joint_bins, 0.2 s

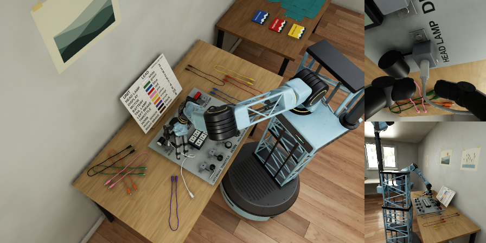R joints -3 75 -45 116 -52 -61 -43, 627 -310 83, 50 3 -86, -7 100 0, 22, tips 0 -24 158, 30 125 157, 0 21 160, -30 124 157. Torso joints 743. Base. Camera 995 439 1657, -27 -45 -85, -86 51 0

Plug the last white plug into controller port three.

113 116 117 141 121 142 137 39 128 128 128 128 128 128 128 128 128 128 128 128 130 128 128 128
